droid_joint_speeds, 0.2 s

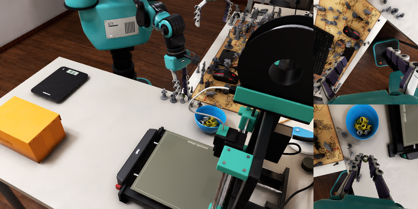R joints -23 60 134 1 75 3, 681 105 119, 23 12 -97, 34 -94 -3, 20. L joints 17 20 134 0 90 -17, 472 311 269, 0 0 -100, 0 -100 0, 116. Torso joints 213. Camera 1365 -226 759, -69 23 -68, 32 95 0

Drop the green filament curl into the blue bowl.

[-0.09, 0.44, -0.35, -0.03, -0.30, 0.09, 0.84, 0.00, 0.00, 0.00, 0.00, 0.00, 0.00, 0.00, 0.000]
